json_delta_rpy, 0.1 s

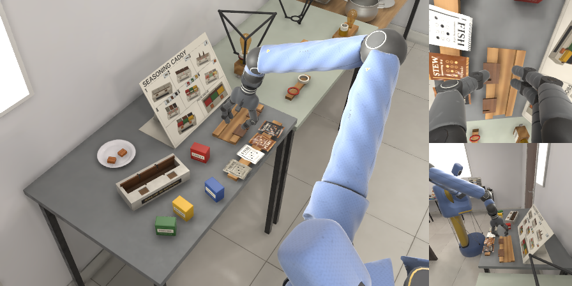R 368 -945 81, 20 -6 -98, 93 -29 21, 44, tips 0 -34 177, 15 32 178, -15 33 178. Base. Camera 217 375 1333, 12 -68 -72, -98 -18 0

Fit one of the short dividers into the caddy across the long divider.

{"arm": {"position": {"x": -0.6, "y": -0.1, "z": 0.0}, "rotation": {"roll": 0.4, "pitch": 0.0, "yaw": -0.4}}}
